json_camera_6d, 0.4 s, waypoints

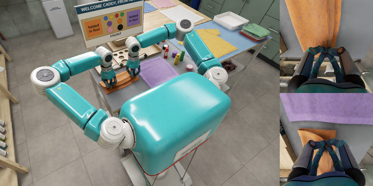R -41 -121 1005, -2 63 78, -21 76 -62, 4, tips 0 -9 122, 11 0 123, 0 8 122, -12 0 123. L -178 -52 942, -1 63 78, 98 16 -12, 7, tips 0 9 122, 10 0 122, 0 -11 121, -12 0 123. Base. Camera 747, 2 -63 -78
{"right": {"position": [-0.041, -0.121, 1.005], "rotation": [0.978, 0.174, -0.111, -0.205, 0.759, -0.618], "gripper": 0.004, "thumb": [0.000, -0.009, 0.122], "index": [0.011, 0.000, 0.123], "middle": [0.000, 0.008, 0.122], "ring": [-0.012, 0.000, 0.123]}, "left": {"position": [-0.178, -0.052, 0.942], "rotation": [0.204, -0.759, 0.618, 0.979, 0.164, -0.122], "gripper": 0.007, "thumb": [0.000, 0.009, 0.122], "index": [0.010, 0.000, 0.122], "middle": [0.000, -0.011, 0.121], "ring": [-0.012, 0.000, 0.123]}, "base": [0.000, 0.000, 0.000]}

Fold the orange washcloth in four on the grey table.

{"right": {"position": [-0.042, -0.123, 1.004], "rotation": [0.979, 0.173, -0.110, -0.204, 0.760, -0.618], "gripper": 0.040, "thumb": [0.000, -0.026, 0.123], "index": [0.026, 0.000, 0.123], "middle": [0.000, 0.026, 0.122], "ring": [-0.026, 0.000, 0.123]}, "left": {"position": [-0.179, -0.052, 0.943], "rotation": [0.196, -0.761, 0.619, 0.981, 0.157, -0.118], "gripper": 0.054, "thumb": [0.000, 0.033, 0.123], "index": [0.033, 0.000, 0.123], "middle": [0.000, -0.032, 0.123], "ring": [-0.033, 0.000, 0.123]}, "base": [0.000, 0.000, 0.000]}
